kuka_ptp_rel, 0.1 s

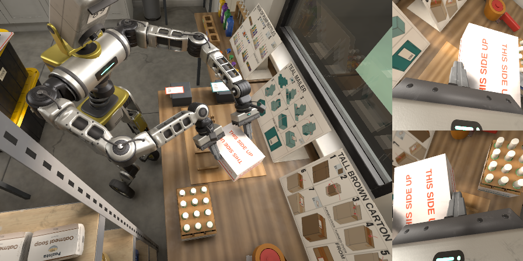R joints 78 7 -83 72 -141 90 93, 601 -36 183, 57 -25 -79, -46 -88 -6, 0. L joints 85 24 -91 56 -87 47 -2, 685 110 185, 49 -38 -79, -55 -83 6, 0. Torso joints 447. Base. Camera 667 -427 948, -21 51 -84, 90 44 4

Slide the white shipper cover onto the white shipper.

R: PTP_REL {A1 0.00, A2 0.03, A3 0.01, A4 0.05, A5 0.00, A6 0.01, A7 0.01}
SET_base({forward 0.0, left 0.0, turn_left -0.76})
